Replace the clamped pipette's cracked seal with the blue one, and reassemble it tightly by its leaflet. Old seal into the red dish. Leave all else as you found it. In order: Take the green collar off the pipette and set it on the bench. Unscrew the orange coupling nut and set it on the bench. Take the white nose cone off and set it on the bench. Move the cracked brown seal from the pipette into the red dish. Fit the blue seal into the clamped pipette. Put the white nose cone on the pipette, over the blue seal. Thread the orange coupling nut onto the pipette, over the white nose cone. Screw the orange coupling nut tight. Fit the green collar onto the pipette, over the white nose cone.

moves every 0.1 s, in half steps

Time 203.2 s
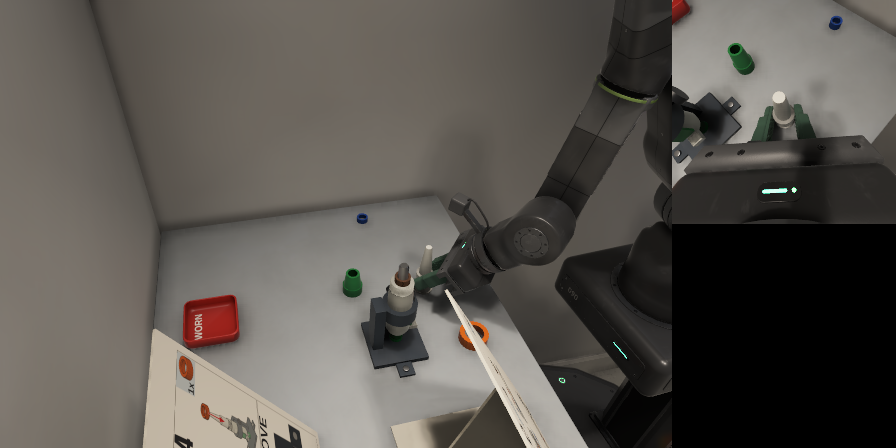C540 R535656402442574533550500587028e583523396

hold
hold
hold
hold
hold
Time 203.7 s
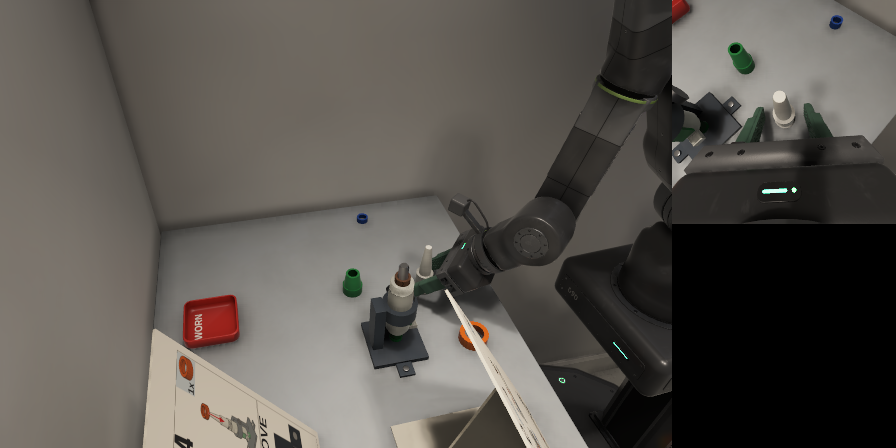C540 R535656402442574533550500587056e583524396

hold
hold
R516482494
R531460483500498500500
R541434471500494500500
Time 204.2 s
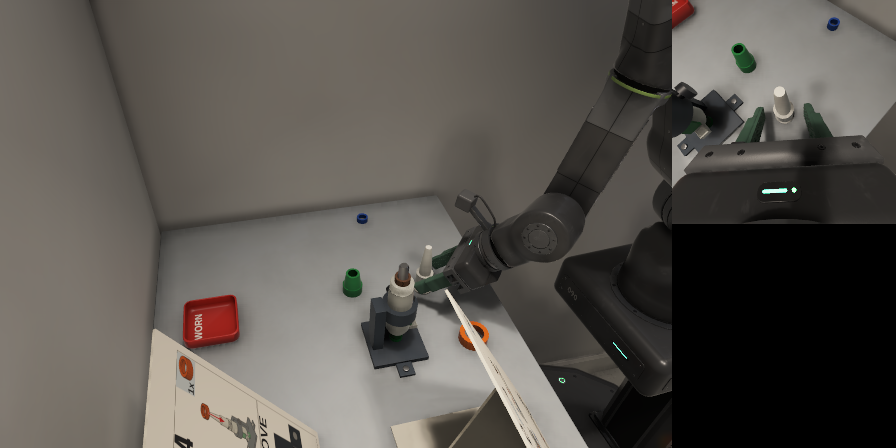C540 R538652401442574533549500587056e589520394

R543416464500492500500
R532408461500490500500
R514406458500488500500
R491408454500488500500
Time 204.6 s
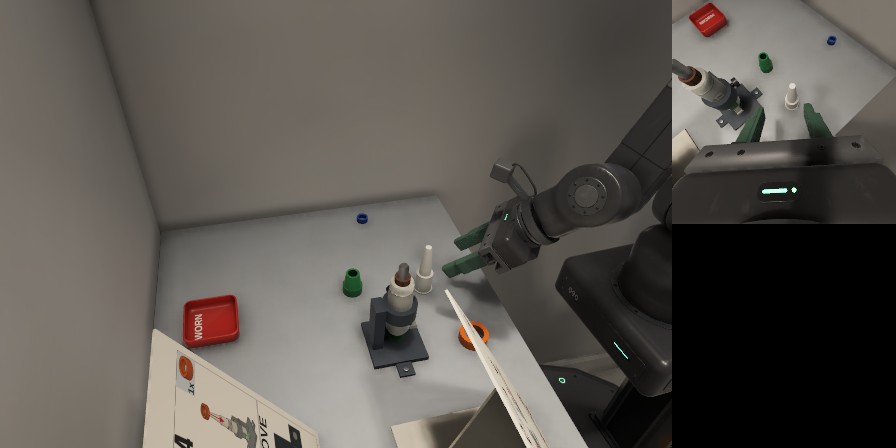C540 R545635393440574529543500590056e619510392

R474412450500488500486
R452422446500486500500
R433434447500486500500
R422460452501488499500
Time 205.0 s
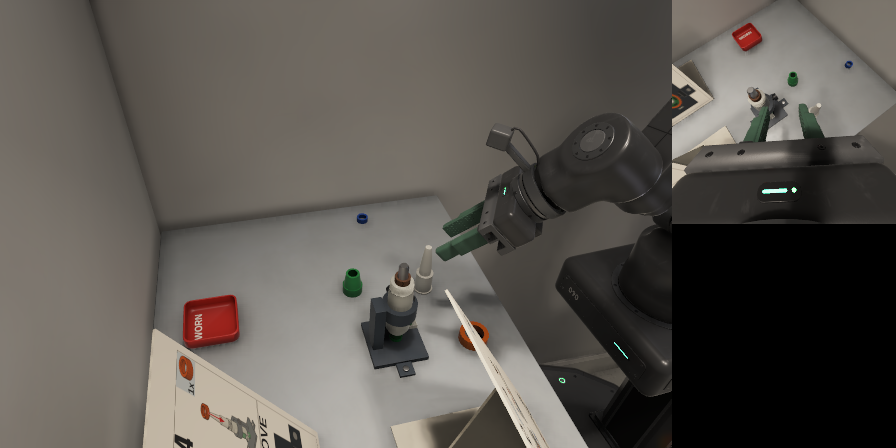C540 R537617382437574522534501594042e631508393

R422490458501490499500
R438518473500494500500
R461538487499496501500
R485540495
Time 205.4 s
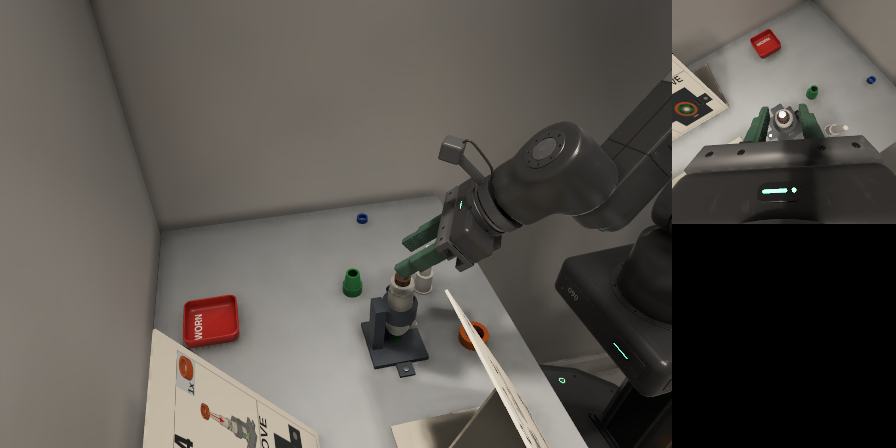C540 R522617374436575519528500596042e618510387

R497532500
R501524501
R503520500500500500460
R503512500500500500460
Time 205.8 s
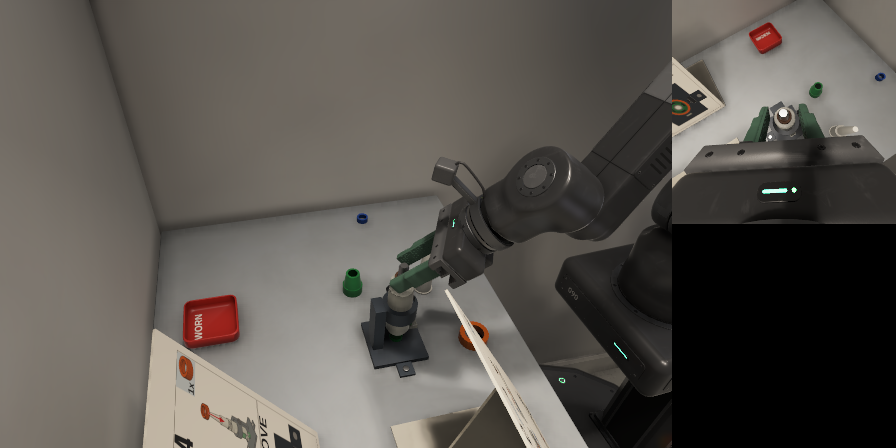C540 R521624373436575518527500596042e613512385

R501504501500500500460
hold
hold
R500498500500500500477
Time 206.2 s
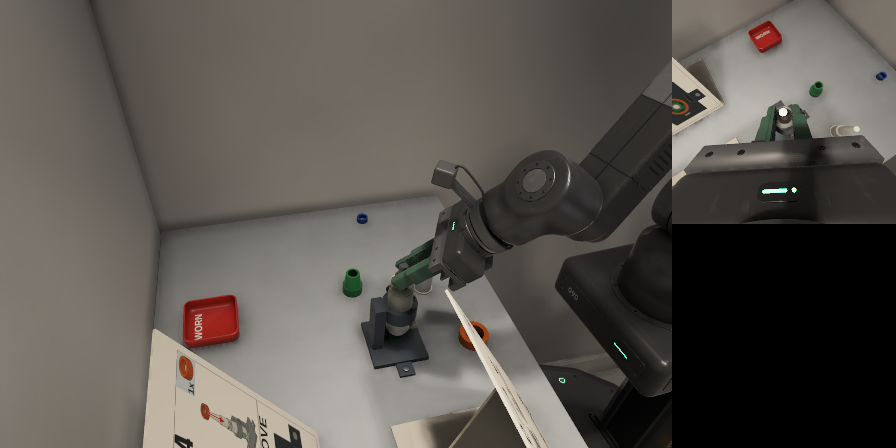C540 R521625373436575518527500596021e612512385

hold
hold
R500488500
R500476500
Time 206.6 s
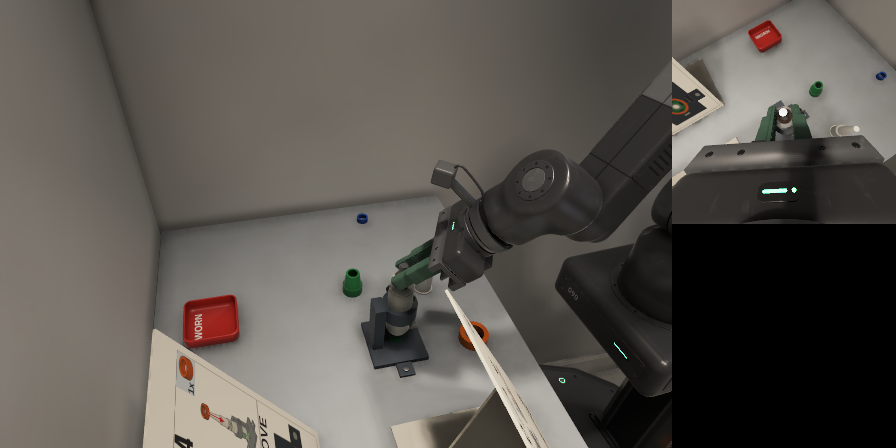C540 R521624373436575518527500596021e613512385

R501464501
R501458501
R501454501
R499452501
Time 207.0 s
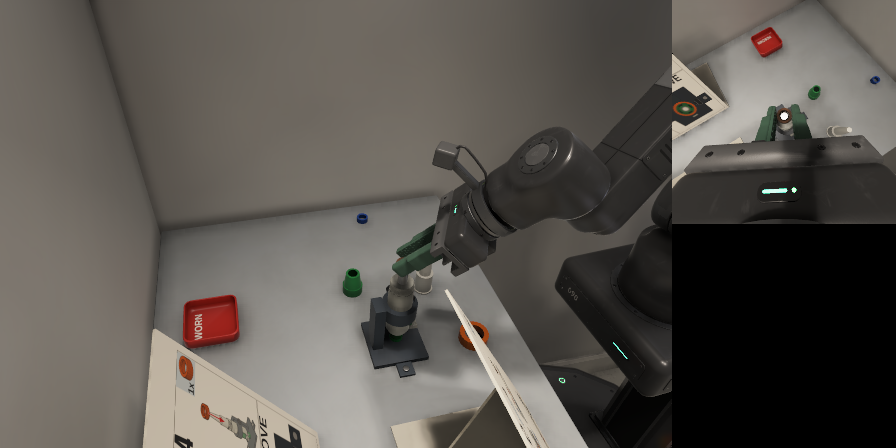C540 R521617373436575518527500596021e619510387

R487454509501502501500
R471466518501504501500
R440488529500508500500
R416508538500512500500
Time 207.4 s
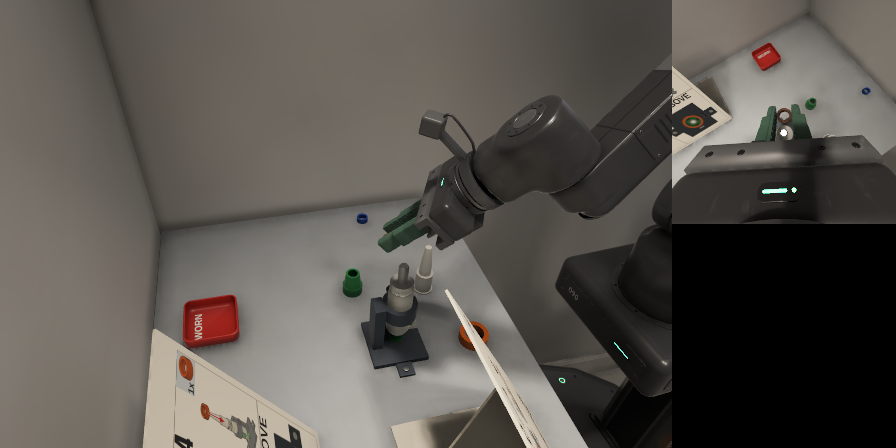C540 R514610377436575520530500595021e618510388

R402524534501512501500
R398534527501510501500
R397540520500510500500
R397544514499512501500
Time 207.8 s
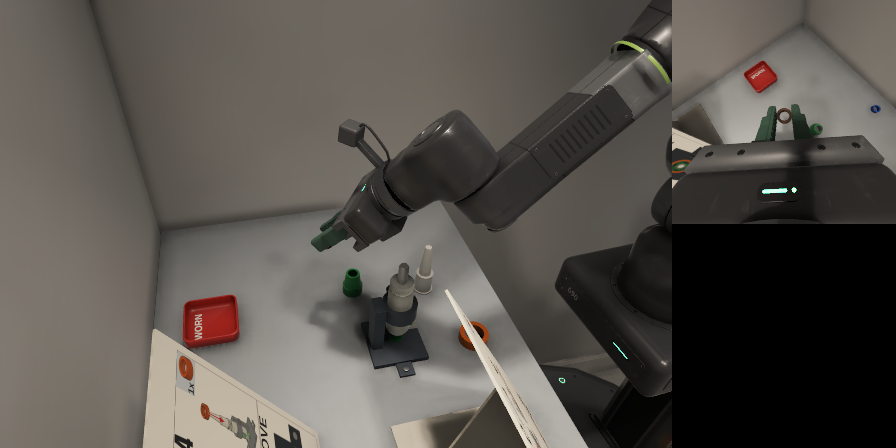C540 R494616383438575525537499593021e597517383

R399546510500510503500
R399548504501510501500
R402552499501510501500
R405556493499508501500
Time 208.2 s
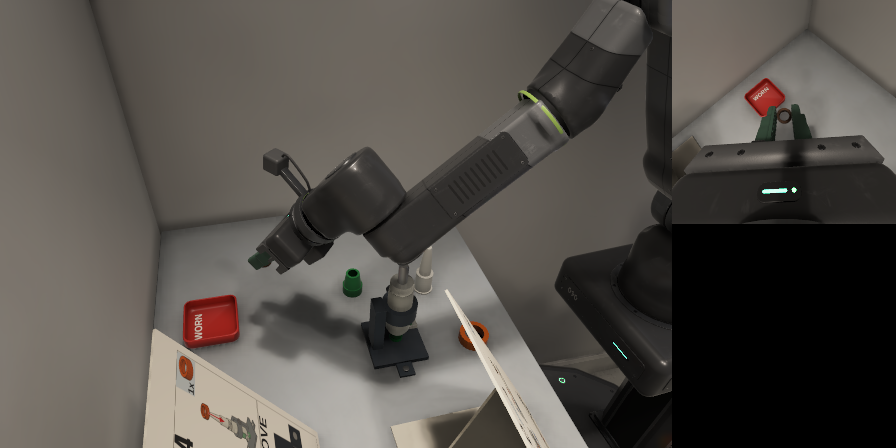C540 R469628384441575531546499589021e576530379

R414554491499508501500
R424552490501506501500
R441548488501504501500
R458544489500504500500
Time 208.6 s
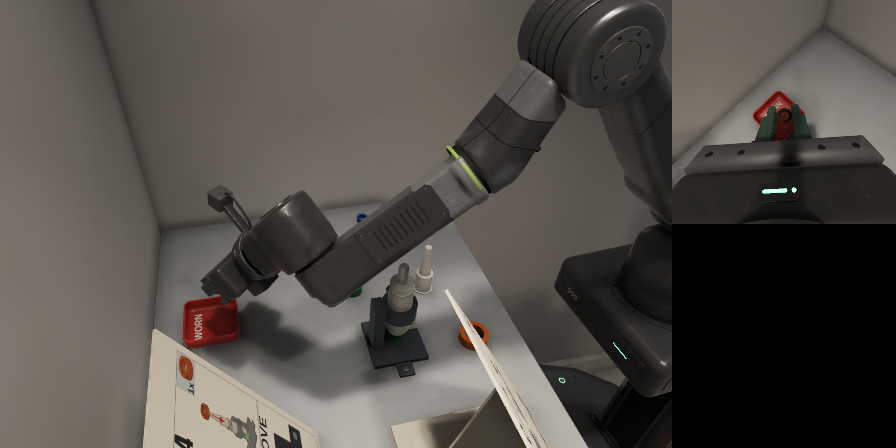C540 R452640382442574534550499587021e561545375

R475534493
R489524497
R499512499
hold
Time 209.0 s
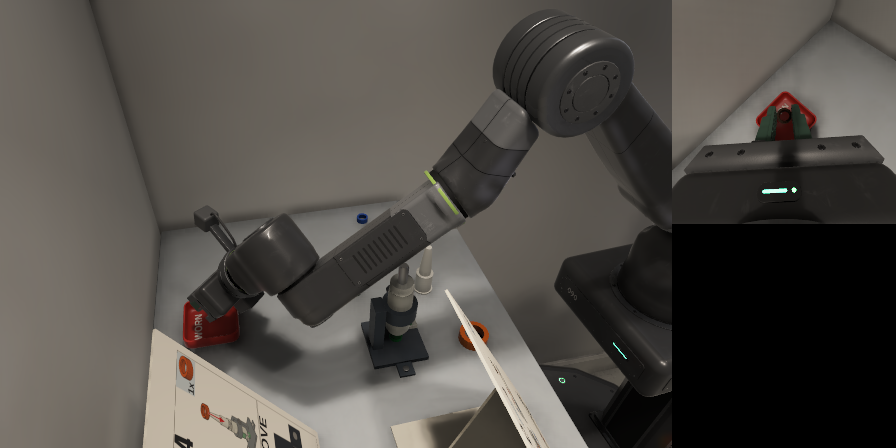C540 R448646381443575534551499586021e556551373

hold
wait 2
R504520502
R508540503
R507546502
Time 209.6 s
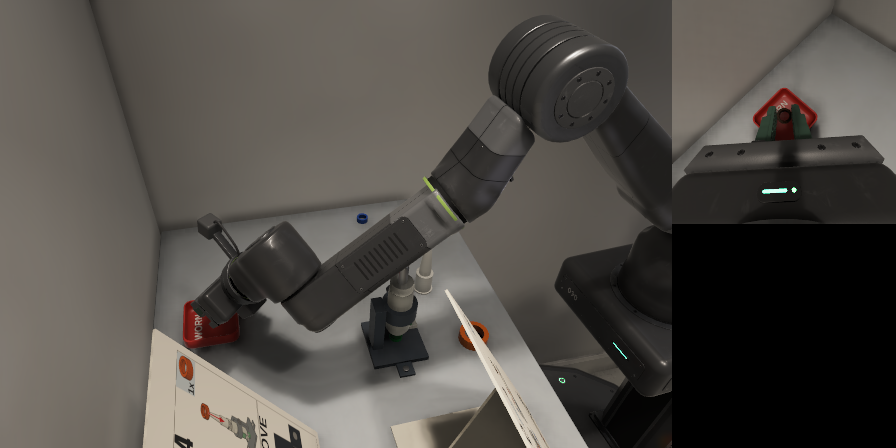C540 R449650381443575534551499586021e555553373

R504540502499500501500
R503532500
R503522500
R503508500
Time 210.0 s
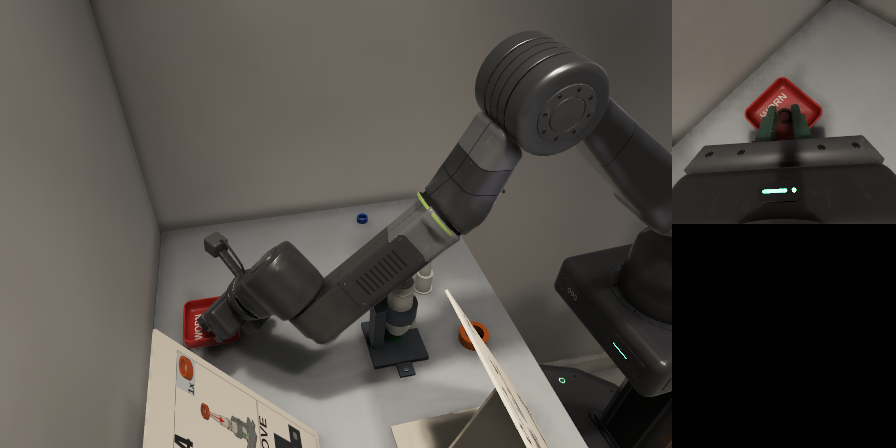C540 R449658381443575534551500586021e552556373

hold
hold
hold
R501500501500500500510
hold
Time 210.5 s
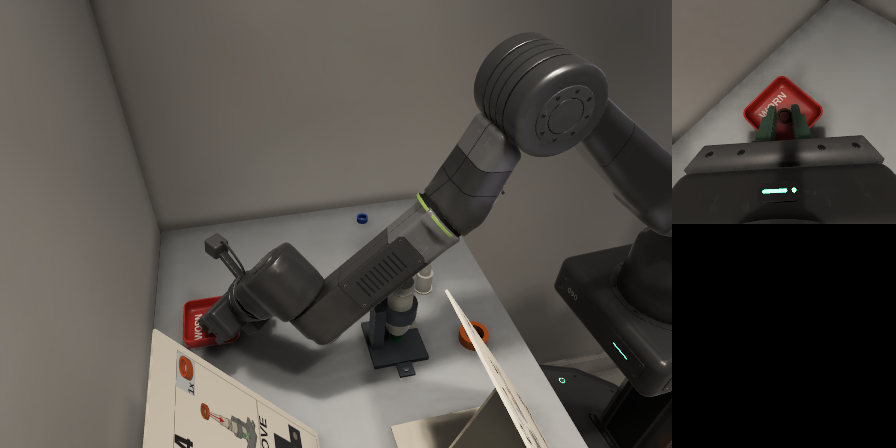C540 R449658381443575534551500586021e552557373

hold
R501498499
hold
hold
hold
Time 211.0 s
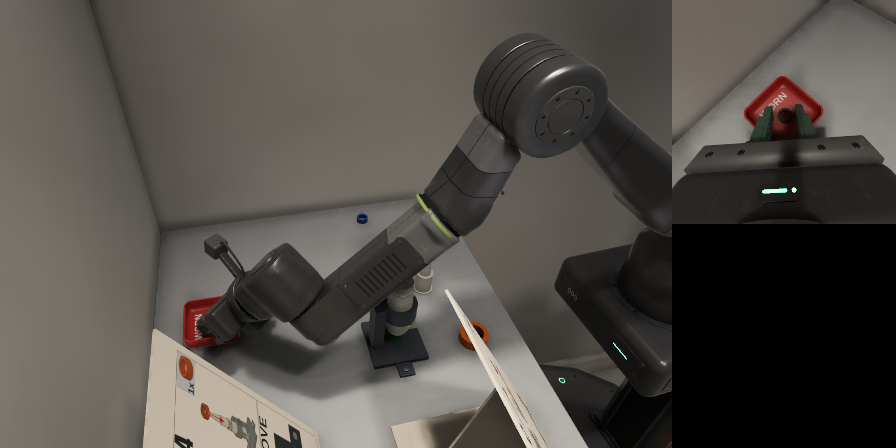C540 R449658381443575534551500586031e552557373

R507478507500502500500
R515456516499506499500
R532442539497512497500
R549442561496516493500
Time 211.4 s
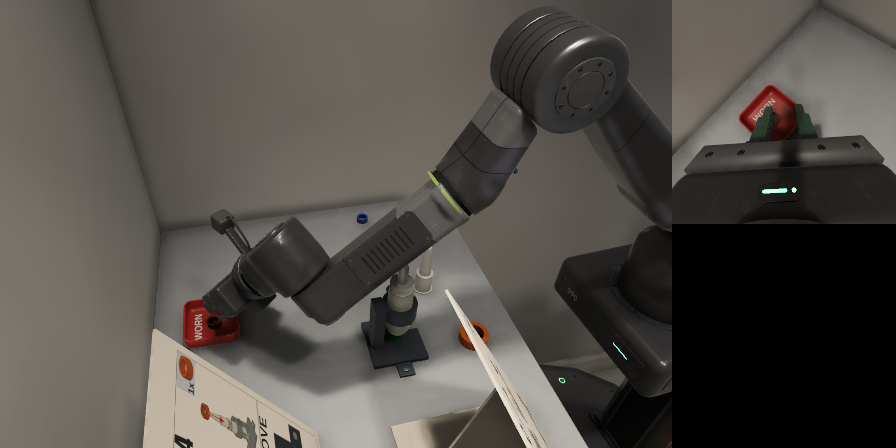C540 R454649387446576536556500583031e556551375

R564450577496520493500
R571460582495524494500
R575470586496524496500
R577476586497524497514
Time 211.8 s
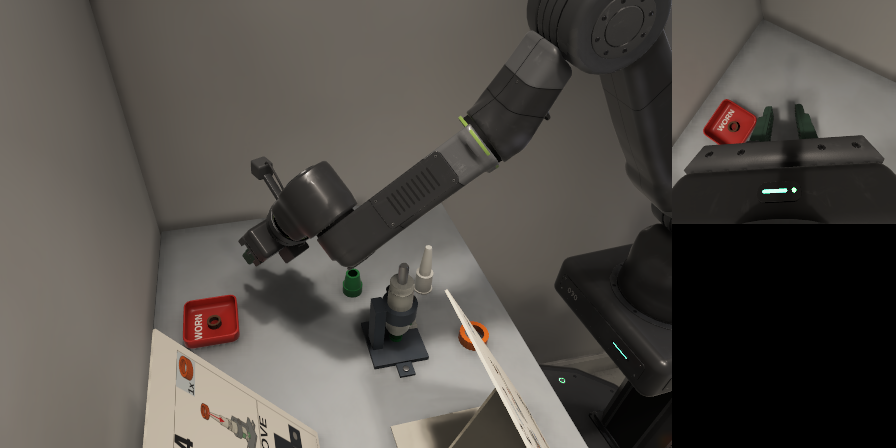C540 R467642403455579541568501574031e565539383

R580482586500524497500
R582486585501524499500
R583492584501524501500
R583496584503524503500
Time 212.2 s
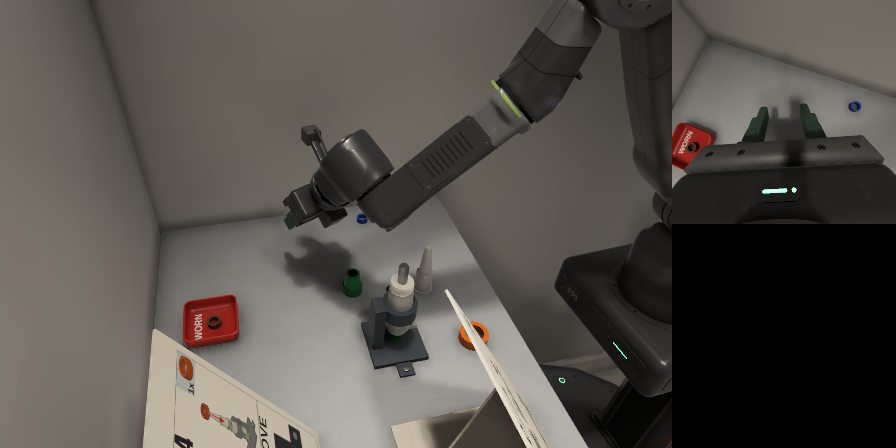C540 R487639424464579549581501558045e573531391

R582502582505522503500
R582508580507522502500
R578514572507520502500
R572520565508518503500
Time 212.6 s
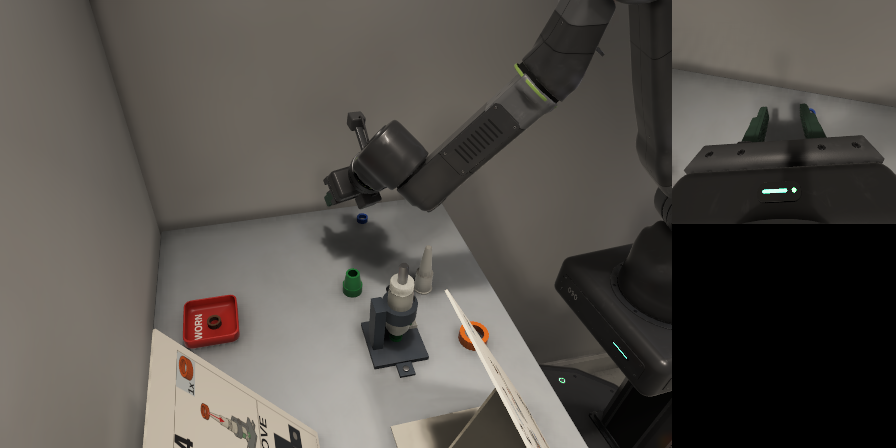C540 R504641441471576558589500545045e578527399

R557526551507514505500
R541530536505510503500
R524528521
R514524509503502500500
